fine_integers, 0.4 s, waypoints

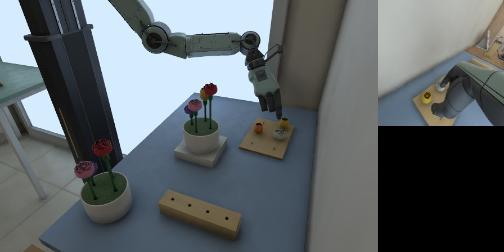R 750 95 88, 32 11 -94, 34 -94 0, 32, tips 19 21 148, 20 92 150, 8 53 89, -13 48 79. Camera 802 -736 525, -37 76 -53, 91 41 -5
75033,9538,8767,-29916,-5280,-5292,3233,1913,2076,14846,1967,9153,15012,827,5286,8896,-1347,4810,7940

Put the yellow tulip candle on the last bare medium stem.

77052,10388,7503,-29898,-5282,-5287,2817,1913,2376,14846,1967,8803,15012,827,5303,8886,-1346,4810,7951
